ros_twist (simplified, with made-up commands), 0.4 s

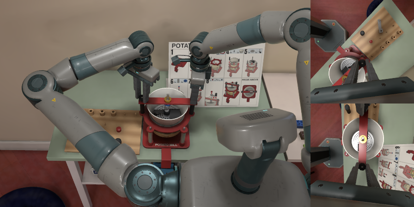R 518 78 212, 0 0 -100, 100 -10 0, 27. L 513 279 212, 0 0 -100, 58 82 0, 27. Base. Camera -299 214 1131, 65 1 -76, 3 -100 1

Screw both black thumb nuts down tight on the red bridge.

right_twist: {linear: {x: 0.000, y: 0.000, z: -0.001}, angular: {x: 0.02, y: -0.01, z: -0.32}}
right_gripper: {position: 0.025}
left_twist: {linear: {x: 0.001, y: 0.000, z: 0.000}, angular: {x: 0.00, y: 0.00, z: -0.33}}
left_gripper: {position: 0.025}
cmd_vel: {linear: {x: 0.000, y: 0.000}, angular: {z: 0.000}}
